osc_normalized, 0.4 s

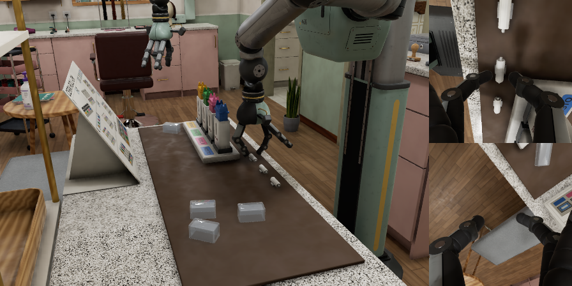R 564 -297 980, 1 0 -100, 59 81 1, 45, tips 0 -32 145, 23 99 132, 0 30 147, -23 103 129. L 390 164 799, -1 -1 -100, 100 -1 -1, 22, tips 0 21 145, 23 -103 129, 0 -19 147, -23 -102 129. Base. Camera 757 1137 1231, -24 -90 -37, -96 26 -3

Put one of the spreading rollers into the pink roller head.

[0.000, 0.000, 0.000, 0.000, 0.000, 0.000, 0.28, 0.000, 0.000, 0.000, 0.000, 0.000, 0.000, 0.000, 0.000, 0.000, 0.000, 0.000, 0.000, -0.001, -0.002, -0.074, 0.000, 0.000, 0.000, 0.65, 0.000, 0.000, 0.000, 0.000, 0.000, 0.000, 0.000, 0.000, 0.000, 0.000, 0.000, 0.000, 0.000, 0.000, 0.000]
